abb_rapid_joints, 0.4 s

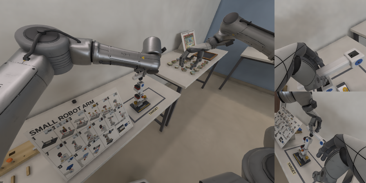R joints 67 84 -49 80 136 -78 -43, 621 -433 351, -9 26 -96, 50 85 18, 38, tips 14 23 134, 25 78 135, 7 77 136, -11 43 72. L joints 107 17 -89 88 68 -87 129, 677 -161 300, 13 -15 -98, -87 -48 -4, 20, tips 16 -32 134, 25 -69 135, 6 -68 135, -12 -46 60. Torso joints 667. Base. Camera 139 -21 634, 74 -15 -66, -20 -98 0
T_ROB_R: MoveAbsJ [67.4,84.2,-49.2,80.2,136.3,-78.3,-42.6], vmax, fine, tool0;
T_ROB_R: g_MoveTo 37.9;
T_ROB_R: Set_thumb [14.1,23.4,133.8];
T_ROB_R: Set_index [25.5,77.7,135.3];
T_ROB_R: Set_middle [7.0,77.4,135.5];
T_ROB_R: Set_ring [-10.6,43.0,71.6];
T_ROB_L: MoveAbsJ [106.8,16.7,-89.1,88.3,67.6,-86.7,128.7], vmax, fine, tool0;
T_ROB_L: g_MoveTo 20.2;
T_ROB_L: Set_thumb [15.6,-32.1,133.7];
T_ROB_L: Set_index [25.0,-68.6,135.1];
T_ROB_L: Set_middle [6.5,-68.3,134.9];
T_ROB_L: Set_ring [-11.6,-46.3,59.9];
Set_torso [667.3];
Set_base [0.0,0.0,0.0];

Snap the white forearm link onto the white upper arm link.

T_ROB_R: g_MoveTo 37.8;
T_ROB_R: Set_thumb [14.2,23.2,133.8];
T_ROB_R: Set_middle [7.0,78.2,135.5];
T_ROB_R: Set_ring [-10.6,43.0,70.8];
T_ROB_L: MoveAbsJ [105.4,16.3,-89.8,89.0,66.0,-86.1,129.8], vmax, fine, tool0;
T_ROB_L: g_MoveTo 5.2;
T_ROB_L: Set_thumb [13.6,-59.1,123.6];
T_ROB_L: Set_index [23.2,-53.7,129.9];
T_ROB_L: Set_middle [5.9,-55.3,129.6];
T_ROB_L: Set_ring [-11.6,-46.4,59.8];
